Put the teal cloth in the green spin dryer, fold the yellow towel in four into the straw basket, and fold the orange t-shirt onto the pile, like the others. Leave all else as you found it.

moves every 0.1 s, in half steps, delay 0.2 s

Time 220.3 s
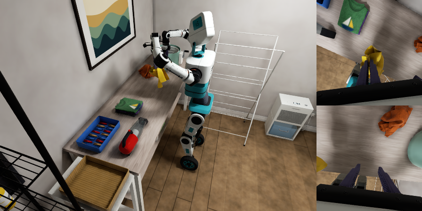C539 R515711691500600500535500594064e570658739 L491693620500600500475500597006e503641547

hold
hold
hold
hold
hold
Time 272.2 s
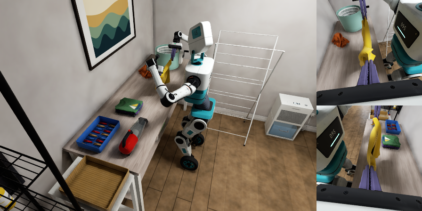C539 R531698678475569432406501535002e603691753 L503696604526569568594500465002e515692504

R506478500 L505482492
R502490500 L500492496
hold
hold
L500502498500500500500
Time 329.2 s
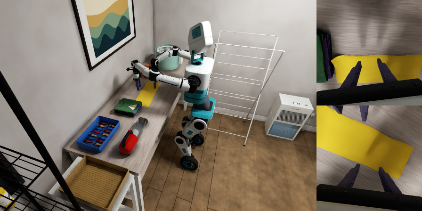C539 R488764655501600501508499600067e537692711 L450761642508600498517500599060e489691582

R492514471500522500507 L513512517498512496500
R490516471500520500500 L513514517498510496500
R486528471500514500500 L511522521500508496500
R482540473 L508528525
R482542477500502502500 L506530524
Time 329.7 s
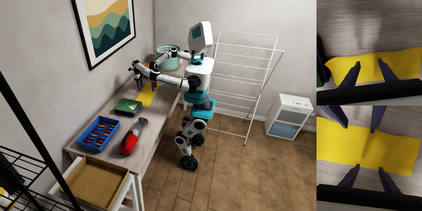C539 R485768648500600500526500597065e533695704 L453764646511599497526500597063e491694589

R485536483 L505526520500500500504
R491520489 L503514512
hold
R500500500
L498500498500500502497
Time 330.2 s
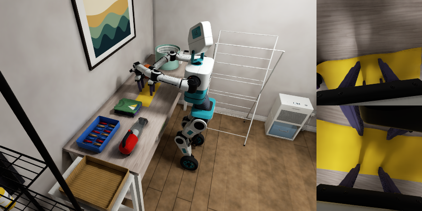C539 R482777643500600500527500596064e531700699 L455770651512599497527500596066e492697593

hold
L500500500
L500500500500500500507
hold
L500500500
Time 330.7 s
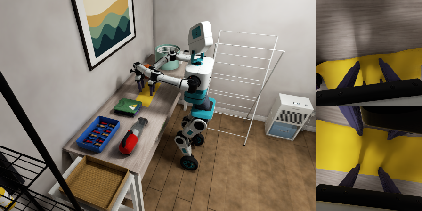C539 R482777643500600500527500596064e531700699 L455770651511599497527500596064e492697593

hold
R500502500
R500506500
R500508500
R500508500
L500500500
hold
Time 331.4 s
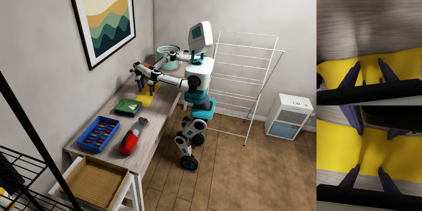C539 R482777643499600500527500596064e531700699 L455770651511599497527500596064e492697593

hold
R502508500
R504506498
R508506499
R512506497
R514506497
R512506497
R512508497
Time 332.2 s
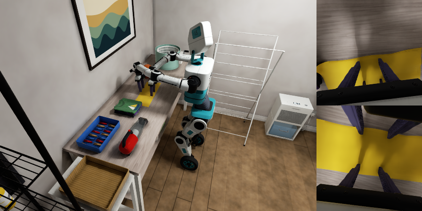C539 R483777643499600500527500596064e532700700 L455770651511599497527500596064e492697593

R512508497
R514508497
R514508497
R512508497
hold
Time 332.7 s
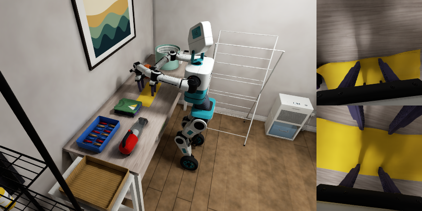C539 R486777642499600500528500596064e532700701 L455770651511599497527500596064e492697593

hold
hold
R506508498 L500502500500500500503
R506506498 L502504500502500502508
R504504498 L502506500502500506500
R504500498 L502506498502500506513
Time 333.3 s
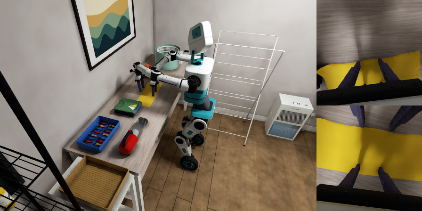C539 R487777642499600500527500596064e532699701 L455770651511599497527500596064e491697592

R504498498 L502506498502500506500
R502496498 L502506500502500506504
R500494500 L504506498502500506500
R502494500500500500504 L504506498502500504503
R506496498 L504506498502500504500
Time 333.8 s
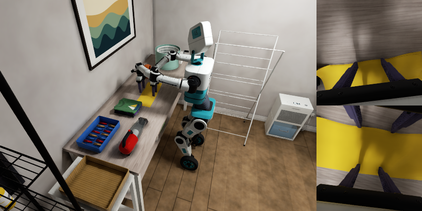C539 R487776641500600500527500596064e532699701 L456772651504600498527500596081e490696587

R508496497500500500514 L506508500
R512498497 L508508499
R516500497500500500505 L508510499
R514502497 L506510498
R510506499 L504512498
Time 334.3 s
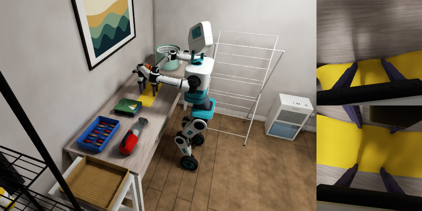C539 R490776641499600500527500596083e532699702 L458774650502600499528500596084e489695584

R504510498 L502512498
R502512498 L502510500
R500508500 L500506500
hold
hold
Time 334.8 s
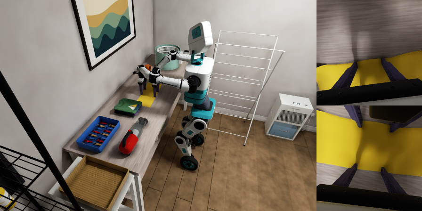C539 R492777640499600500527500596083e533699703 L458777650502600499527500596084e489697584

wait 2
R500506500 L500502500
R500508500 L500506500
R500510500 L500510500
L500510500
L500510500
R500512500 L500512500500500500500
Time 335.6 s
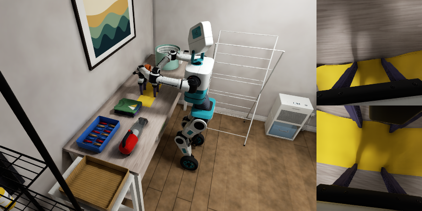C539 R492777640499600500527500596083e533699703 L458777650502600499527500596084e489697584

hold
R500512500500500500490 L500514500500500500490
hold
R500512500500500498500 L500512500
hold
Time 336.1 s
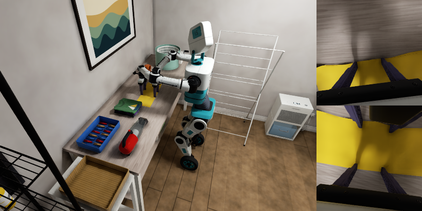C539 R492777640498600500528500596074e533699703 L458777650501600500527500596079e489697584

L500512500500500498497
hold
R502510502500500498490 L500512500500500500490
R502512502 L500514500
R500512502500500498497
